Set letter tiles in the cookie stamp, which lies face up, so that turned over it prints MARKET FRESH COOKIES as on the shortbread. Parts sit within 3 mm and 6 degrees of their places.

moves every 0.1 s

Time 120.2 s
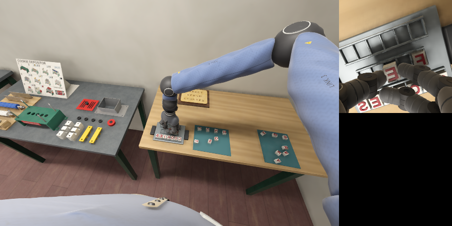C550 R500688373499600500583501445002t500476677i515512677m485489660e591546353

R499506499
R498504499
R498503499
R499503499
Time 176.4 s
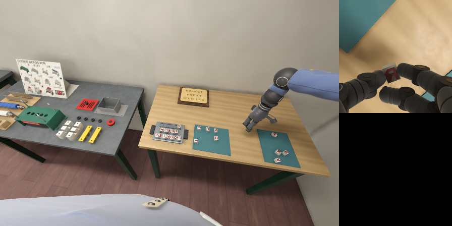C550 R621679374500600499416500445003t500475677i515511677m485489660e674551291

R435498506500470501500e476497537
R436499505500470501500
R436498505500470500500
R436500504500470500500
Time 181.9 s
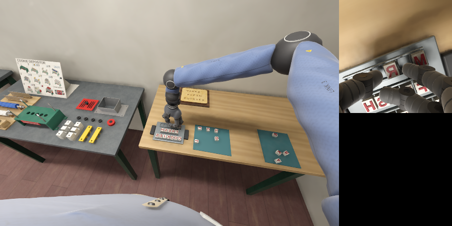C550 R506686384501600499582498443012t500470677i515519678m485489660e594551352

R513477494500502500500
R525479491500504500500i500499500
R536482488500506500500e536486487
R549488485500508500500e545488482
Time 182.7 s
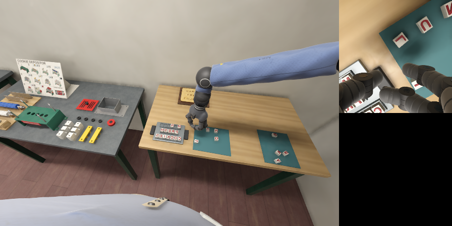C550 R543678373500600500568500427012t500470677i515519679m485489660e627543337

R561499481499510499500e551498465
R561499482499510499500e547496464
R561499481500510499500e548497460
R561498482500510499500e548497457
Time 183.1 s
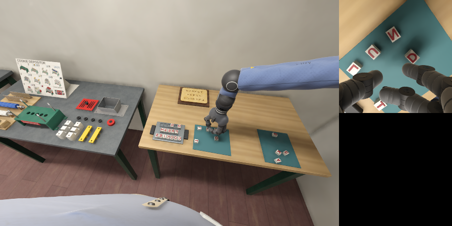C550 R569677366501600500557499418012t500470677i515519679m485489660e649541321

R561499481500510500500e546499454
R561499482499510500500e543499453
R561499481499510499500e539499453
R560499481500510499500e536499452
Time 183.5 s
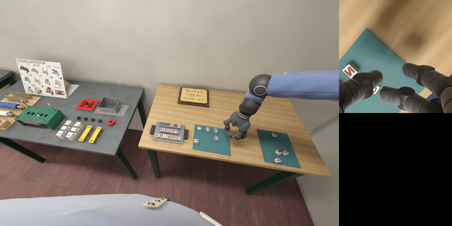C550 R595677358500600499544499410012t500470677i515519679m485489660e666540302

R560498482500510499500e535499449
R561498482500510499500e531500450
R561499481500510500500e528502449
R561498482500510500500e526501449
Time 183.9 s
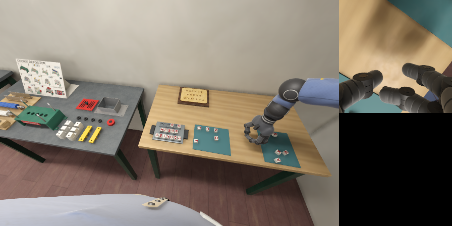C550 R621677351500600499531500405012t500470677i515519679m485489660e679539281

R561500481500510499500e522503452
R561498482500510499500e518502455
R560499482500510499500e516503456
R560501482500510499500e515510456
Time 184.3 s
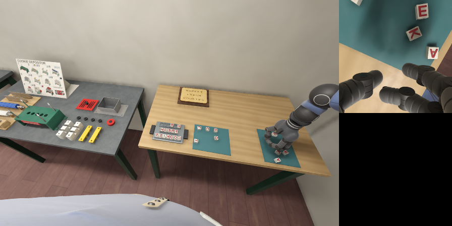C550 R647677343500600499516499401012t500470677i515519679m485489660e688540261

R559505482500509499500e514519456
R551511484500508499500
R541513487500507499500
R527513492500505499500
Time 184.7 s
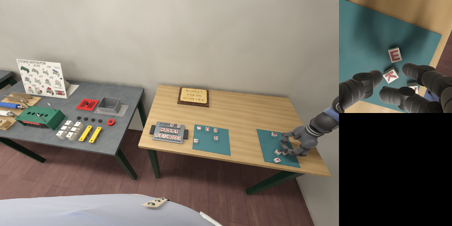C549 R667682337500600499505499400012t500470677i515519679m485489660e691546247

R515512495500503499500
R506507498
hold
hold
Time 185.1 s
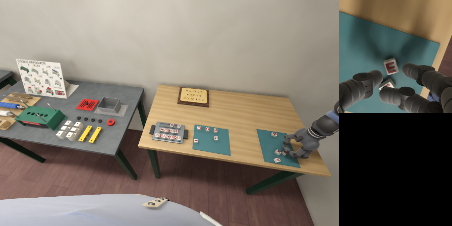C550 R671685337500600499504499400012t500470677i515519679m485489660e692548245

R499498499
hold
hold
R498498500
hold
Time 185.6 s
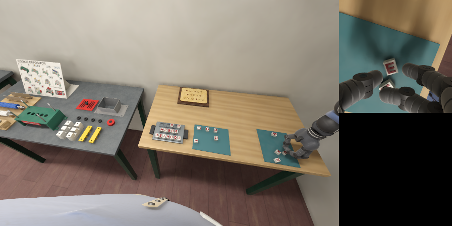C550 R671685337501600499504499400012t500470677i515519679m485489660e692548245

hold
hold
R498505500500499500500
R499512501500498500500
R499514501
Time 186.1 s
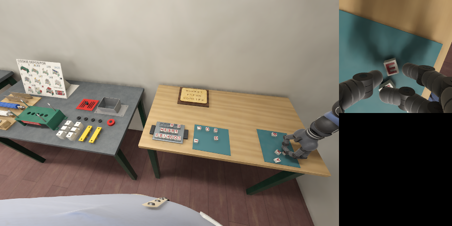C550 R670688337500600499505499400012t500470677i515519679m485489660e692549246

R499512500
R498509499
R498505499
hold
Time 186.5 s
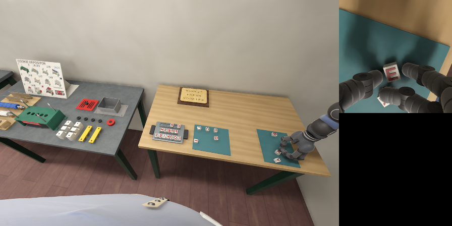C550 R670693337501600499505499400012t500470677i515519679m485489660e692551248

hold
R499499499
hold
Rt500501500
hold
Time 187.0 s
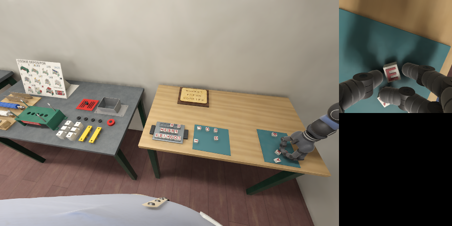C550 R671693337501600499505499400012t500470677i515519679m485489660e692551247

Rt500503500i500496499
hold
Ri500496499
Rt500503500i500496499
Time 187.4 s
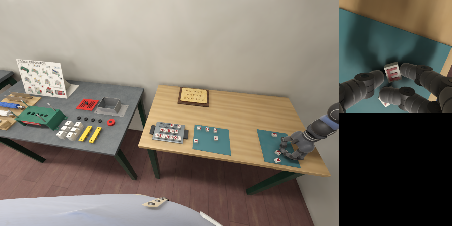C550 R671693337501600499505499400008t500472677i515515678m485489660e692551247

Ri500496499
Rt500503500i500496499
Rt500503500i500496499
Rt500504500i500496499
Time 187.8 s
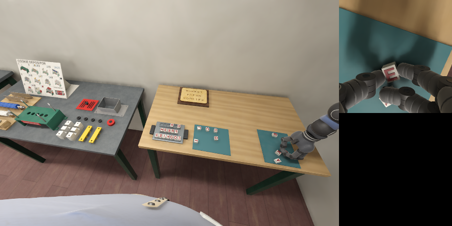C550 R671693337501600499505499400004t500474677i515511677m485489660e692551247

Rt500504499i500496498
Rt500506499i500495498
hold
Rt500505498
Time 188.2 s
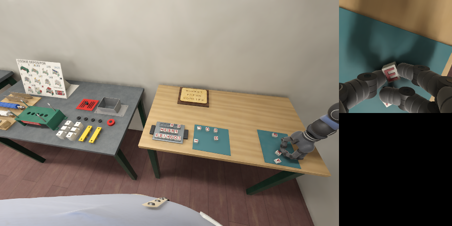C550 R671693337501600499505499400002t500475677i515511677m485489660e692551247

Rt500503499
R499495500
R499488500
R495480501500501500500
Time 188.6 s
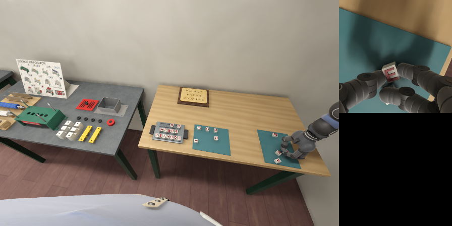C550 R671690337500600499505499400003t500475677i515511677m485489660e692550247

R489474503500503500500e500489500
R479472505500507500500
R467476509500511500500
R455483513500516500500
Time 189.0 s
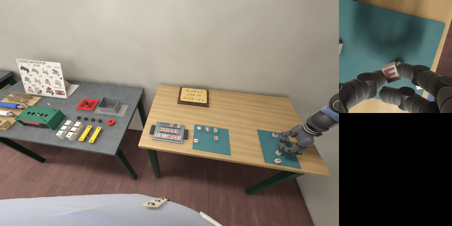C549 R660680340500600500493500400003t500475677i515511677m485489660e691546248

R445490517500520500500e493501530
R439495518501522500500e490503536
R436498518501522500500e487504541
R436498518501522500500e485507543
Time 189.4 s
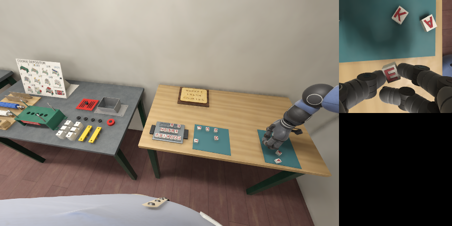C550 R636678348501600501463501407003t500475677i515511677m485489660e687546262

R436497518501523501500
R437498518501523501500
R437501518501522500500
R437498519501522500500e475506549
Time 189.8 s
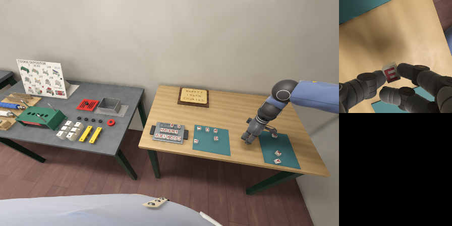C550 R610680356501600502435502424003t500475677i515511677m485489660e680551282

R437499518501523500500e472505549
R437498518501523500500e469508548
R436499518501522500500e467510547
R437498519501522500500e463511547
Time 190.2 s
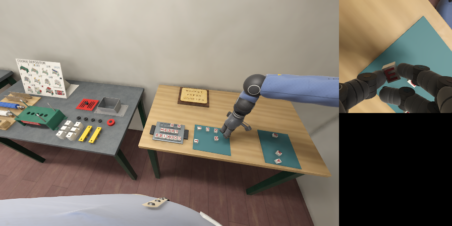C550 R584678364502600503414503449003t500475677i515511677m485489660e666552303

R437499518501523500500e460511546
R436498518501523500500e457509545
R436499518501522500500
R437498518501522500500
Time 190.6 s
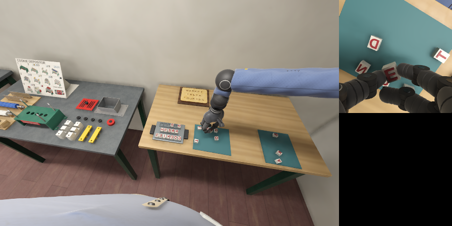C550 R558678371503600503402503479003t500475677i515511677m485489660e648556322

R439498518501522499500e451509538
R440499517501522499500e443494540
R439499518501521499500e441490538
R440499518501521500500e444499532
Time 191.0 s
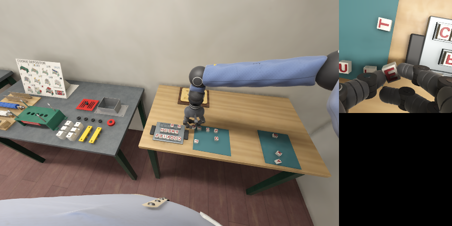C550 R533678379505600502401505510003t500475677i515511677m485489660e625555339

R440499517500521500500e441498530
R440498518501522500500e438492528
R438502518501522499500e437503524
R440505517501521499500e440509519
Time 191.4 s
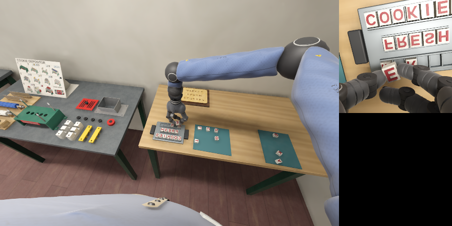C550 R509679387506600500409506541003t500475677i515511677m485489660e600554350

R448509514500518499500e443500515
R460510512501515500500
R474511507501510500500e464488508
R485509504501505500500e475489505
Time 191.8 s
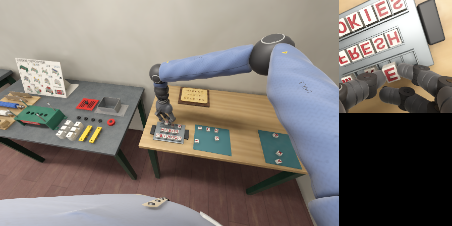C550 R494684391508600499418507557003t500475677i515511677m485489660e579554355

R494503502501502500500
hold
R501498500
hold
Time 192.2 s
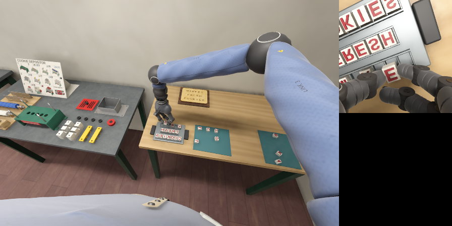C550 R493685392507600499419506558003t500475677i515511677m485489660e576553356

hold
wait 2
R500499498
hold
hold
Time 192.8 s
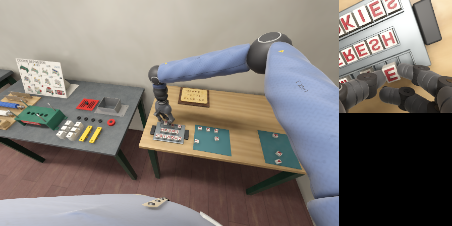C550 R493685391507600499419506558003t500475677i515511677m485489660e577553356

hold
R499504499500500501500
R499509499
R499510499500500501500
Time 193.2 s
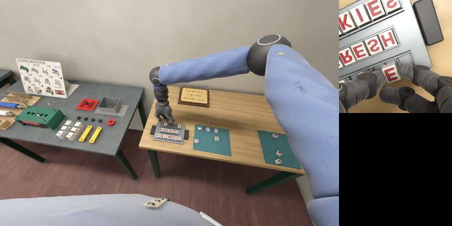C550 R493688391506600499419506558003t500475677i515511677m485489660e577554355

R498507499
R499504499
R499502499
R499502499
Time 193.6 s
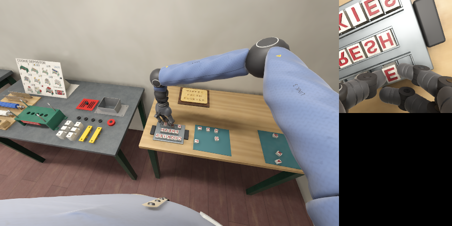C550 R493690391506600499419505558003t500475677i515511677m485489660e577556355

R500503499
hold
hold
hold
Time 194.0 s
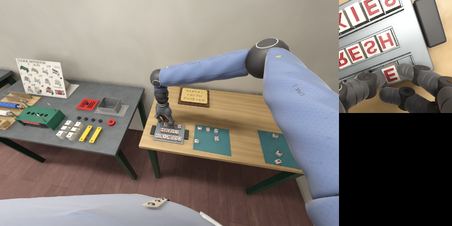C550 R493691391505600499419505558003t500475677i515512677m485489660e578557355

Rt500498499i500502500
hold
Rt500498499
Rt500496500i500502500
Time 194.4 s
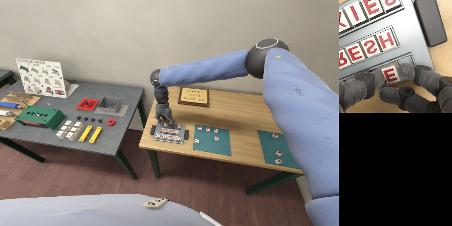C550 R493691391506600499419505558006t500473676i515513677m485489660e577557355

Rt500495501
Rt500497501i500502500
Ri500503500
Ri500503501
Rt500501500
Ri500503501
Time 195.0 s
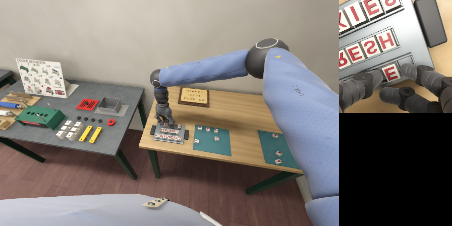C550 R493691391506600499419505558011t500470677i515517677m485489660e577557355

Rt500500499i500504501
Rt500499500
R499498500
R499491500i500503500
R500484500500499500500
R505477497500496500500t500501500i500501500
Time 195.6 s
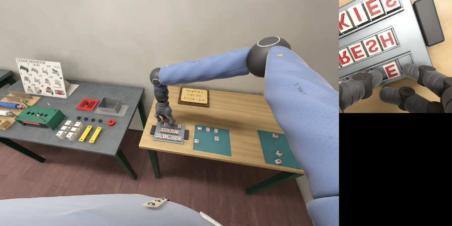C550 R493688391506600499418505558013t500469677i515520677m485489660e578555355

R513475493500492500500i500499501
R525476488500484500500e526472495
R537481484500476500500i500499500e537470491
R549488479499469501500e546475487
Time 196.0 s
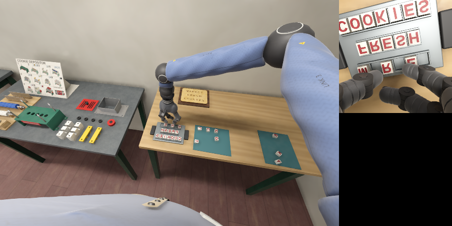C550 R503679387506600501408505539012t500470677i515519678m485489660e589544353

R558494475499464501500e555478482
R562495475499461501500e555476479
R562499473499461500500e555481476
R561499474499461500500e553482474
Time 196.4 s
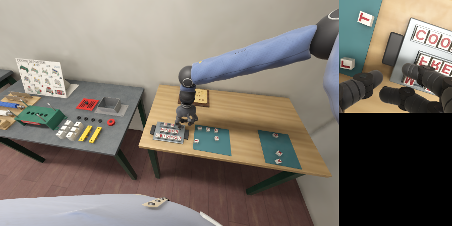C550 R528677377503600503401504485012t500470677i515519678m485489660e611534345

R561499473498461500500e553483471
R560499474498461500500e550481469
R560499474498460500500e550483466
R560498475499460500500e547483464
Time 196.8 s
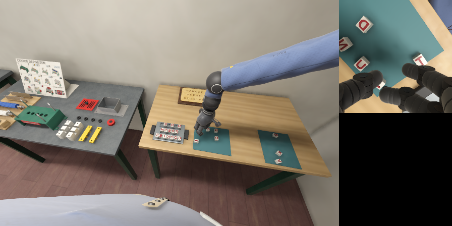C550 R553677367501600504425503434012t500470677i515519678m485489660e632526332

R561499474499461500500e547485461
R561499474499461500500e543485460
R561499474498460500500
R559498475498461499500
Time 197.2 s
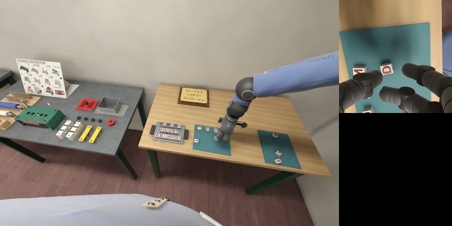C550 R579677356499600503472502404012t500470677i515519678m485489660e650519315

R557498476499462499500e534488459
R557499476499462499500e531488459
R557498476499462500500e529488458
R557498475499463499500
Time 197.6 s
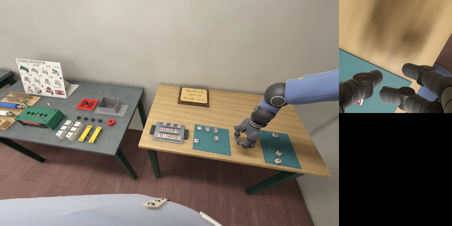C550 R603677346499600501526501403012t500470677i515519678m485489660e664513297

R555498476499464499500e531500454
R554499477499464499500e535511448
R555499477499464499500e535517444
R555500477500464499500e531518444
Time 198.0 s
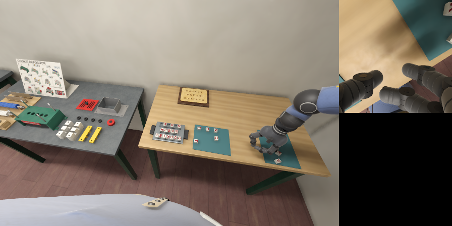C550 R627677337499600500571501429012t500470677i515519678m485489660e677516276

R553503477500465499500e527519446
R550506478500466499500e523522450
R544510481500469499500e521528453
R537512484500474499500e517533461
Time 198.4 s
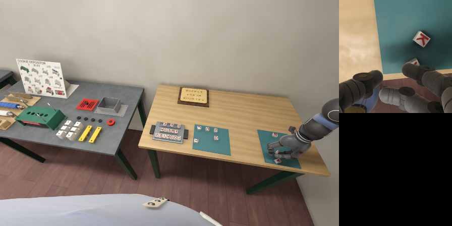C550 R648680328500600500595500470012t500470677i515519678m485489660e687524254

R525514489500482499500e513532470
R515513493500490499500e508526482
R506507497500495499500e504516492
hold
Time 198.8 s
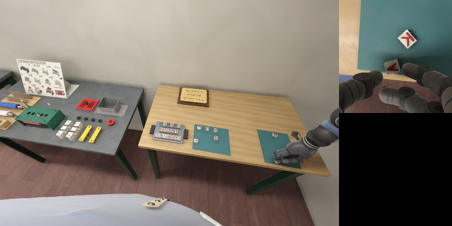C550 R656685325500600500599500488012t500470677i515519678m485489660e691534246

R498498500
hold
R499500499
R498506498e502513497
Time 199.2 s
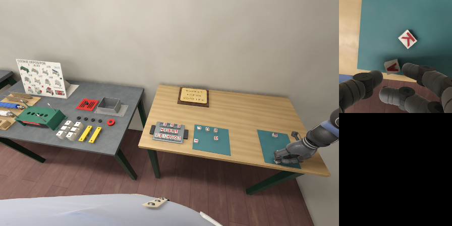C550 R656686325501600500599499489012t500470677i515519678m485489660e691534245

R497512497e503523495
R498514497e503522495
R499512499e502516498
R498508500e501515499
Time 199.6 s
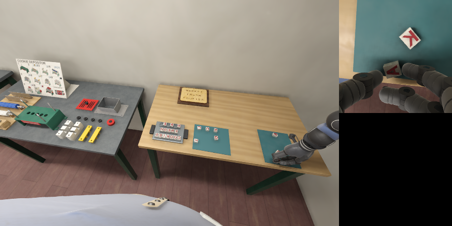C550 R656691324501600500599499488012t500470677i515519678m485489660e692542244

R498505500e501513498
hold
R499499499
hold
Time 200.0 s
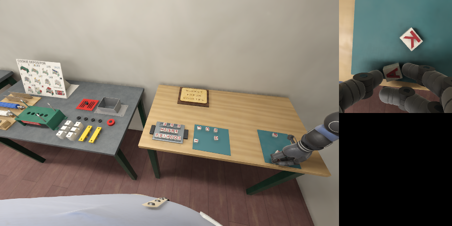C550 R656693324501600500599499488012t500470677i515519678m485489660e692544244

hold
Rt500502500i500497500
Rt500503500
Rt500503500i500497499
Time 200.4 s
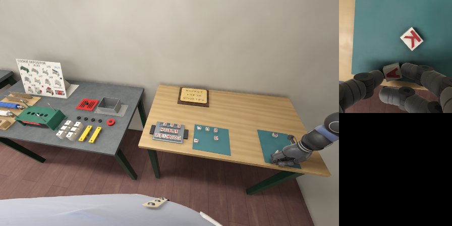C550 R656693324500600500599500488009t500471677i515516678m485489660e692544243

Rt500504500i500496499
Rt500504500
Rt500504499i500497499
Rt500505499i500497500
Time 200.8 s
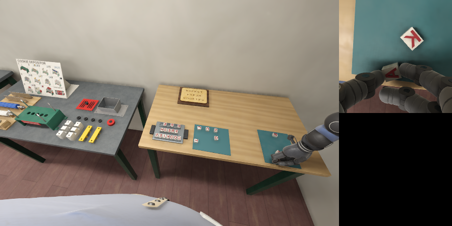C550 R656693324500600500599500488006t500473677i515514677m485489660e693544243

Rt500505498i500497499
Ri500496499
hold
Rt500504499
hold
